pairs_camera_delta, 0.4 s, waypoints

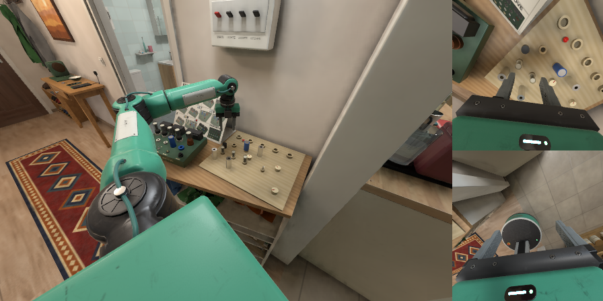R 507 195 260, 0 77 64, 62 50 -60, 110. L 7 -114 764, 0 77 64, 100 -4 4, 50. Base. Head 52 40. Camera 567, 0 -76 -64

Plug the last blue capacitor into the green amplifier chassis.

R: position x=+0 y=+0 z=+0 rotation rx=+0.1 ry=+0.0 rz=+0.0 | L: position x=+96 y=+32 z=+28 rotation rx=+0.2 ry=+5.7 rz=+4.5 | base forward=+0 left=+0 turn_left=+0.0
